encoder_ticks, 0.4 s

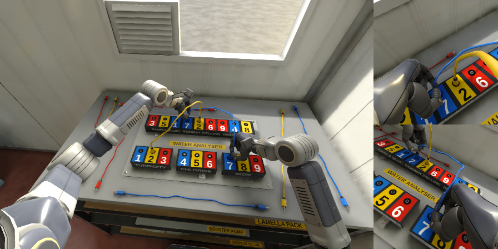R joints 58 30 -66 115 39 -82 23, 457 -124 870, -6 34 -94, 99 17 0, 0, tips 18 40 106, 19 53 108, 7 45 63, -10 43 56, -22 42 51. L joints 23 60 -61 70 51 -61 30, 639 50 872, -6 -33 -94, -98 18 0, 0, tips 18 -38 106, 19 -52 108, 6 -46 62, -10 -43 55, -22 -42 50. Torso joints 526. Base. Camera 113 8 1387, 68 6 -73, 9 -100 0
2703,2385,1296,3353,2492,1118,2313,0,18,40,106,19,53,108,7,45,63,-10,43,56,-22,42,51,2313,2727,1354,2839,2630,1355,2391,0,18,-38,106,19,-52,108,6,-46,62,-10,-43,55,-22,-42,50,526,0,0,2048

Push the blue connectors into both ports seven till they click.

2709,2384,1298,3349,2496,1119,2305,0,17,33,105,18,61,106,7,43,69,-10,41,62,-21,40,57,2317,2725,1353,2838,2631,1355,2385,13,15,-21,114,16,-73,115,7,-44,69,-10,-40,62,-21,-41,55,526,0,0,2048
